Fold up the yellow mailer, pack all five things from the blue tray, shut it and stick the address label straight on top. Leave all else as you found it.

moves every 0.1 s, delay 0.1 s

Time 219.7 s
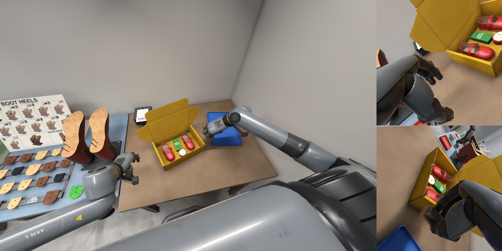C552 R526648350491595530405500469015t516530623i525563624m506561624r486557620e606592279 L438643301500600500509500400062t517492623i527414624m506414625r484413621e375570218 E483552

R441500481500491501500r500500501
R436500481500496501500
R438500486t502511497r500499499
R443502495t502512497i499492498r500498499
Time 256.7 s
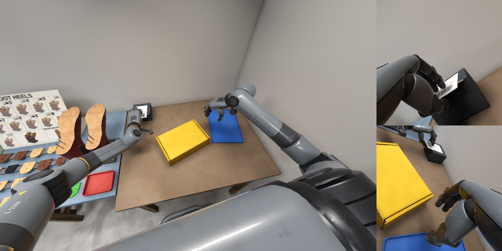C552 R534629369500600500417500555052t517513624i527581625m506582625r484581621e602595282 L422650390484571569516571431019t517473624i525440625m506436625r486436621e405592267 E483552

L500499497t500495500i499507499m500505500r500505500
L500499497t500495500m500505500r500505500
L500499498t500494500i500501499m500505500r500505500
L500500498t500494500m500505500r500506500
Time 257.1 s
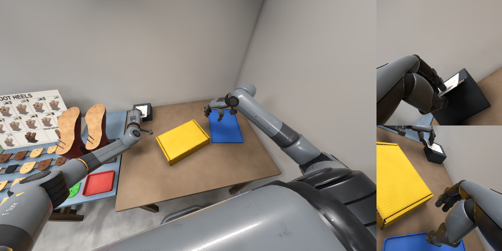C552 R534629369500600500417500555052t517513624i527581625m506582625r484581621e602595282 L422649389484571569516571431008t517468624i524444625m506442625r486442621e404592266 E483552

L501500498t500494500m500505500r500506500
L500500498t500493499m500501499r500505500
L500500497t500497499m500503498r500502500
L500499497t501493498i500504499m500505498r500503499
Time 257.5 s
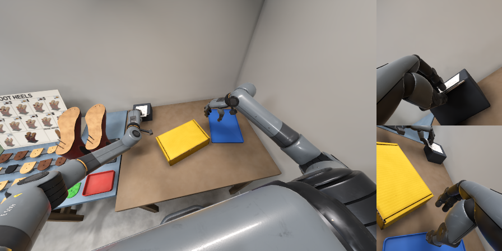C552 R534629369500600500417500555052t517513624i527581625m506582625r484581621e602595282 L422649388484571569516571431004t517463624i524443625m506443625r487446622e403592265 E483552

L501496498i500505498m500505498r500504498
L501491498
L501483498t500494498i500505499m500505498r500504498
L500474498t500494498i500504499m500503499r500501500e487489496
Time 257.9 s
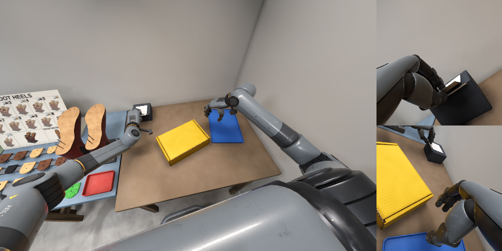C552 R534629369500600500417500555052t517513624i527581625m506582625r484581621e602595282 L422645388485571569516571431000t517460623i524446624m506446624r487449620e401591264 E483552

L499466500t500493498i500504499e484485497
L500460501t501492497i500505498m500503499e483483496
L500456501t501491497r500501499e484483496
L500456501t501490497i500506498e486482497
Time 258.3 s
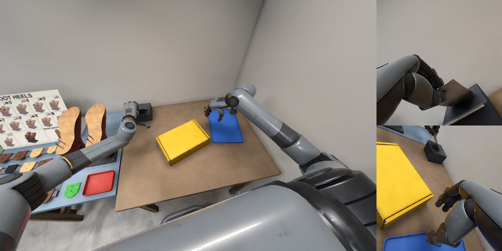C552 R534629369500600500417500555052t517513624i527581625m506582625r484581621e602595282 L422628388485571569516570431000t517459623i524447624m506446624r487449621e394583262 E483552

L500474500
L500492500m500504499
L500500500
hold
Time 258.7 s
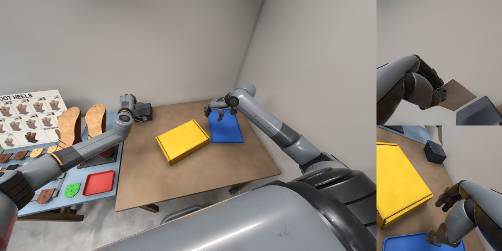C552 R534629369500600500417500555052t517513624i527581625m506582625r484581621e602595282 L422621388485571569516571431000t517459623i524447624m506446625r487450620e392580262 E483552

R499500500500498500500 L504500498t501489496i499507498m500505498
R491503500498489498500 L523499488500497500500
R483506500496480496500 L543499477500493500500
R480506501495476495500 L553500472500491500500e517517506
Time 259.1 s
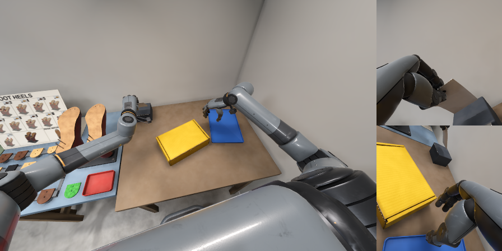C552 R531630369503600498411503545052t517513624i527581625m506582625r484581621e601595285 L429621384483571568518571431000t517459623i524447624m506447625r487450620e392582262 E483552

R480507500495475495500 L554500472500491501500e521518509
R479507500495475496500 L555500471500491501500e527521510
R480506500495477496500 L554500470500491500500e532522511
R488502500497486497500 L554499470500491500500e536521512
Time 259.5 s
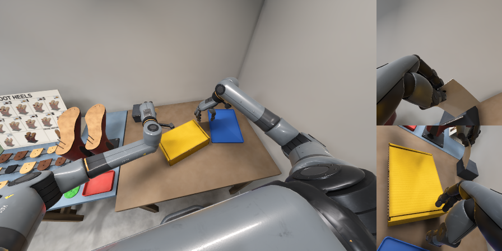C552 R522634369513599493401513504052t517513624i527581625m506582625r484581621e590591301 L455621370473571565528571435000t517459623i524447624m506447625r487450620e405592266 E483552

R496500499 L554499471500491501500e541520512
L556499471500491501500e546519511
R501500500 L556499470500491500500e550517509
L555499470500492500500e552514507
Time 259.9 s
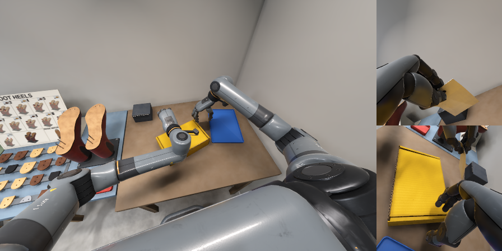C552 R521634368514599493401514500052t517513624i527581625m506582625r484581621e588591303 L478621357464571561536571439000t517459623i524447624m506447625r487450620e424600271 E483552

L549500474500492500500e550510504
L531505483
L510511494
L500516499
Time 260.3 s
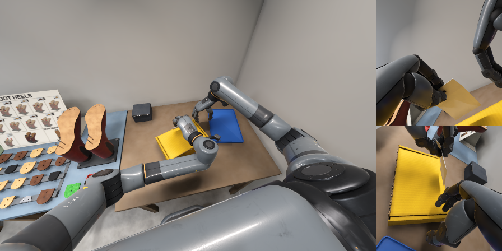C552 R521634368514599493401514501052t517513624i527581625m506582625r484581621e588591303 L491622350460570558540571442000t517459623i524447624m506447625r487450620e437603272 E483552

L499517500
L500515500499500500500
R498500499 L501511499
R487502499 L503509496
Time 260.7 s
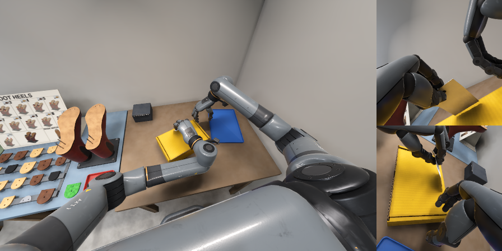C552 R521634368514599493401514501052t517513624i527581625m506582625r484581621e589591302 L492629349460571558541571442000t517459623i524447624m506447625r487450620e439605270 E483552

R473505498 L504509492
R467506491 L504509491
R468506482 L504510491
R470508476 L506513491
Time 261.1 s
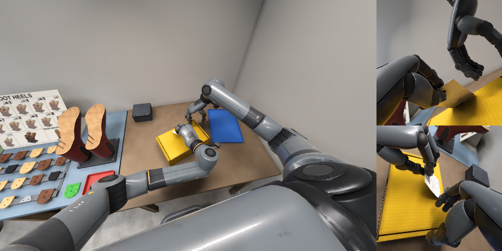C552 R510636366514599492401514501052t517513624i527581625m506582625r484581621e584593304 L493633346460571558541570442000t517459623i524447624m506447625r487450620e441606268 E483552

R472511474 L507516490
R476513476 L505518491e506503496
R480515479 L504518493
R487515486 L504515494
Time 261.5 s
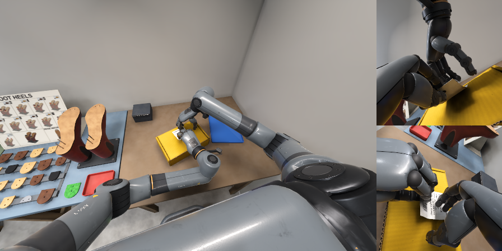C552 R498641355514599493401514501052t517513624i527581625m506582625r484581621e581597302 L495640343459571558540571442000t517459623i524447624m506447625r487450620e443608266 E483552

R493513493 L503512495
R497513497 L502507497
R499512499 L501502499500500500500
R500513499m500501501
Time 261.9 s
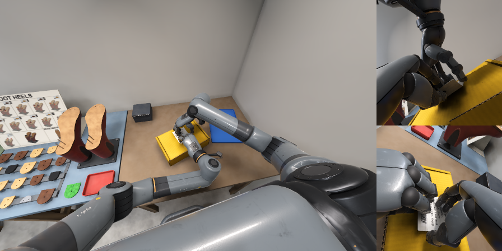C552 R495646353513599493401513501050t517513624i527580624m506579624r484580621e579600300 L497645341459571558541571442000t517460623i524447624m506447625r487450620e445610265 E483552

R501516499r500501500
R502516499
Ri500504501m500505502r500503500 L501498500
R503516499499500497500i500505501m500506502r500504500 Li499508497r500499500
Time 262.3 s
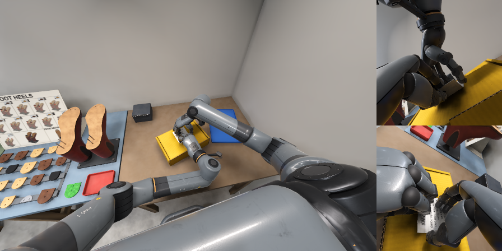C551 R494647353511599494401511501048t517513624i526577624m506577623r485579621e579601300 L496645342459571558540571442000t517460623i524448624m506447625r487450620e445610265 E483552

Ri501506501m500507502
Ri501507502m500509503r500504500 Lt500491497i500506497m500504498
Ri501508502m500510503 Lt500497499i500502499m500501499r500501500
Ri501509502r500503501 L501497500t500501500i500499500m500499500r500501500
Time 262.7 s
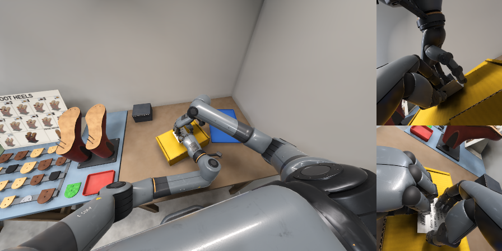C551 R494647353510599494401510501048t517513624i526577624m506577624r484582621e579601300 L496645342459571558540571442000t517460624i524448624m506447625r487449620e445610265 E483552

Ri501510501m500511503r500500501 L501496499t500501500i500498500m500498500r500499500
R503516499i501510501m500512503r500499500 L502495498t500501499i500497500m500497500r500497500
Ri501511501 L504495497t500501499i500497500m500497500r500496500
Rm500513503r500498500 L505495495t499503499i501494500m500493500r499493500
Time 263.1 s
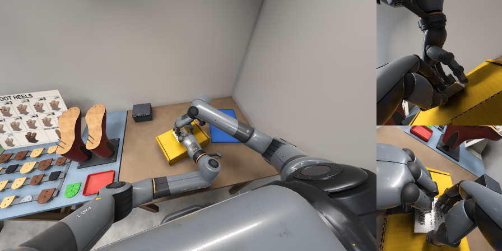C551 R494647353510599494401510500048t517513624i526578625m506578624r484582621e579601300 L496644341459571558541571442005t518466624i524445624m506444625r487447620e445610265 E483552

Ri501512500m500514502 L507495492t499506499i501491501m500492500r499490501
Ri501513500 L509495490t499506499
Ri501512500m500514502 L510495489t499505498r500495501
Rm500514503 L511496488i500499500r500498500
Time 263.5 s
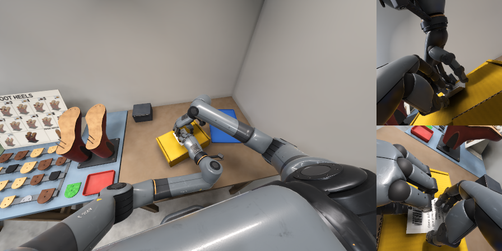C551 R494647352510599494401510500052t517513624i527583625m506580623r484581621e580601300 L498644338459570558540571442020t517472624i525437625m506436625r486437621e446611264 E483552

Rm500514503 L512496488t499501499
Ri501506500 L513496487r500499500
Ri501505500 L515495485
R504516501i500503500m500513504 L513496485
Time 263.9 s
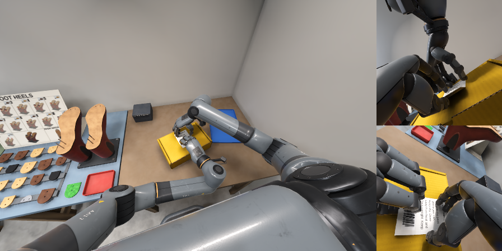C551 R494647352510599494400510500054t517512624i527585625m506581623r484581621e580601299 L500644334459570558540571442020t517472623i525437625m506436625r486436621e447611263 E483552

Ri500502500 L511496489t498501500
Ri500501500 Lt498500500
Ri500499500 Lt500498501
Ri500497500
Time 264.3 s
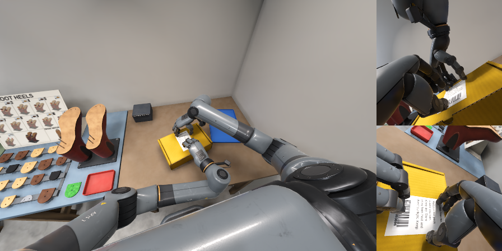C551 R494647353510599495400510500056t517512624i527587625m506583624r484581621e579601300 L503643331460571558540571442020t516472623i525437625m506436625r486436621e448612262 E483552

Ri500496500m500511504 Lt501498500
Ri500495500
Ri499495500 L499502504
Ri500496500 L499502506
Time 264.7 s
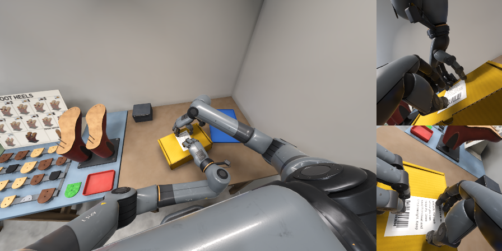C551 R494647353510599495400510500054t517512624i527583625m506582624r484581621e579601300 L503643331460571558541571442018t516470624i525437625m506436625r486436621e449612262 E483552

Ri500498500 L499502506
L499502504
Ri500501500m500511505
hold
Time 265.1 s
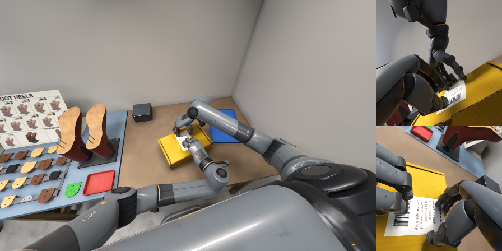C551 R494647353510599495400510500052t517512624i527580625m506582624r484581621e579601300 L503643332459571558541571442018t517470623i525437625m506436625r486436621e449612262 E483552

hold
R505513501 L493495494
R505507501 L482485480e476508487
R509501493497502495500 L472479472e467514473
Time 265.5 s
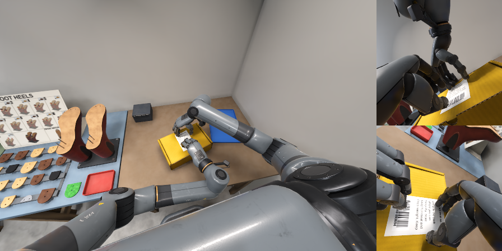C551 R494646352511599495401511500054t517512624i527581625m506584626r484581621e579601300 L499640327460571558540571442018t517470623i525437625m506436625r486436621e443613259 E483552

R515494480498504496500 L465479471e466516463
R518490469m500504501 L461481472498502500500e462513456
R519488468m500497499 L459482473495506498500e457508449
R517493471500501499500m500491497 L456484476493509496500e452500446
